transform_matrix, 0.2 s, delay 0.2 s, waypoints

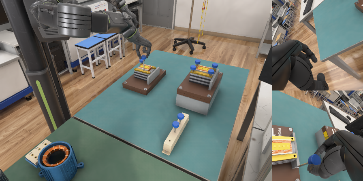R 471 -207 192, 0 -1 -100, 99 15 0, 11, tips 13 22 104, 13 53 105, 6 38 53, -9 36 47, -18 35 43. L 453 289 181, 0 0 -100, -93 38 0, 16, tips 14 -20 90, 14 -59 92, 5 -36 62, -8 -34 55, -18 -33 50. Base. Camera 354 -1074 617, 7 81 -58, 99 -11 -3
right matrix: -0.155 0.988 0.002 0.471 0.988 0.155 -0.006 -0.207 -0.006 0.001 -1.000 0.192; gripper: 0.011; thumb: 0.013 0.022 0.104; index: 0.013 0.053 0.105; middle: 0.006 0.038 0.053; ring: -0.009 0.036 0.047; little: -0.018 0.035 0.043
left matrix: -0.377 -0.926 0.003 0.453 -0.926 0.377 -0.001 0.289 0.000 -0.004 -1.000 0.181; gripper: 0.016; thumb: 0.014 -0.020 0.090; index: 0.014 -0.059 0.092; middle: 0.005 -0.036 0.062; ring: -0.008 -0.034 0.055; little: -0.018 -0.033 0.050
base: 0.000 0.000 0.000

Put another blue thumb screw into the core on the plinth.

right matrix: -0.333 0.943 -0.006 0.442 0.943 0.333 -0.001 -0.142 0.001 -0.006 -1.000 0.192; gripper: 0.000; thumb: 0.014 0.039 0.099; index: 0.016 0.037 0.099; ring: -0.008 0.035 0.048; little: -0.018 0.034 0.044
left matrix: -0.377 -0.926 0.004 0.453 -0.926 0.377 -0.002 0.289 0.001 -0.004 -1.000 0.181; gripper: 0.015; thumb: 0.014 -0.019 0.090; index: 0.015 -0.058 0.092; middle: 0.006 -0.036 0.062; little: -0.018 -0.033 0.049
